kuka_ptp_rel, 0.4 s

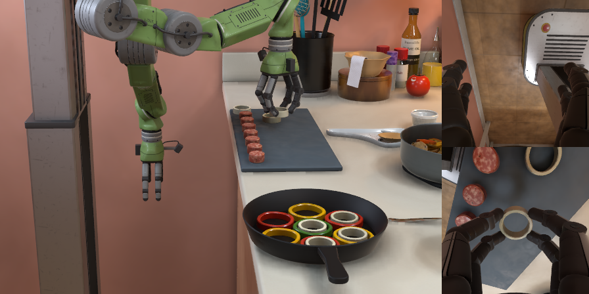R joints -33 -20 81 42 46 -128 49, 426 32 988, 0 1 -100, 87 49 1, 32, tips 19 -23 146, 18 25 146, -18 23 146, -18 -23 146. L joints 86 -53 42 63 16 -61 20, 86 284 678, 0 0 -100, 0 -100 0, 126, tips 18 74 147, 18 -74 147, -18 -74 147, -18 74 147. Torso joints 832. Base. Camera 211 -1710 1455, 4 95 -31, 100 -4 0

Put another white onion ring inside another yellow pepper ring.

R: PTP_REL {A1 12.65, A2 -7.82, A3 2.90, A4 6.84, A5 2.22, A6 -3.67, A7 -6.16}
R: GRIP(17.0)
L: PTP_REL {A1 0.01, A2 -0.35, A3 0.31, A4 0.36, A5 0.13, A6 -0.41, A7 0.11}
SET_torso({t1 -2.2})
